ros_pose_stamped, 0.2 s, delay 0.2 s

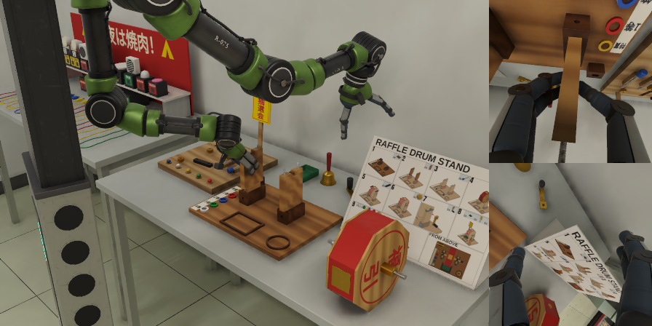R 745 -62 321, 46 8 -88, 87 -26 43, 126, tips 0 -75 146, 12 74 147, -12 74 147. L 478 177 139, 57 12 -82, -27 96 -4, 11, tips 0 14 144, 12 -14 146, -12 -14 146. Base. Camera -217 -1250 905, 39 82 -43, 90 -44 -3
right_pose: {position: {x: 0.7450, y: -0.0622, z: 0.3205}, orientation: {x: 0.765, y: 0.597, z: 0.212, w: 0.115}}
right_gripper: {position: 0.1261}
right_thumb: {thumb_x: 0.0000, thumb_y: -0.0749, thumb_z: 0.1456}
right_index: {index_x: 0.0115, index_y: 0.0737, index_z: 0.1467}
right_middle: {middle_x: -0.0115, middle_y: 0.0737, middle_z: 0.1467}
left_pose: {position: {x: 0.4775, y: 0.1775, z: 0.1388}, orientation: {x: -0.135, y: 0.943, z: 0.020, w: 0.303}}
left_gripper: {position: 0.0106}
left_thumb: {thumb_x: 0.0000, thumb_y: 0.0140, thumb_z: 0.1435}
left_index: {index_x: 0.0115, index_y: -0.0139, index_z: 0.1462}
left_middle: {middle_x: -0.0115, middle_y: -0.0136, middle_z: 0.1464}
base: {forward: 0.0000, left: 0.0000, turn_left: 0.000}

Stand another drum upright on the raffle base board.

right_pose: {position: {x: 0.7450, y: -0.0622, z: 0.3206}, orientation: {x: 0.765, y: 0.597, z: 0.211, w: 0.115}}
left_pose: {position: {x: 0.4777, y: 0.1781, z: 0.1266}, orientation: {x: -0.135, y: 0.943, z: 0.020, w: 0.303}}
left_gripper: {position: 0.0002}
left_thumb: {thumb_x: 0.0000, thumb_y: -0.0221, thumb_z: 0.1195}
left_index: {index_x: 0.0115, index_y: 0.0205, index_z: 0.1257}
left_middle: {middle_x: -0.0115, middle_y: 0.0223, middle_z: 0.1240}
